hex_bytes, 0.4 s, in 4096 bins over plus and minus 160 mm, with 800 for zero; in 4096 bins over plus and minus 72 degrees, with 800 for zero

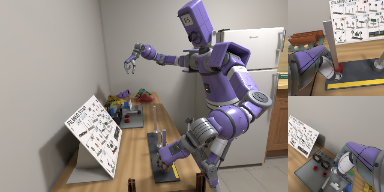R -114 121 1231, 6 97 -25, -97 0 -26, 11, tips 15 28 124, 15 65 125, 6 43 74, -10 41 65. L 59 431 548, -12 90 41, 96 0 28, 21, tips 17 -22 124, 16 -71 125, 6 -44 65, -10 -43 57. Base. Camera 1283, -2 25 97, 100 6 0

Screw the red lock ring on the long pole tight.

800800800800800800E1780080080080080080080080080080080080080D7EE8076EC809A50C268008738117F278F80D800800800800800800800800800
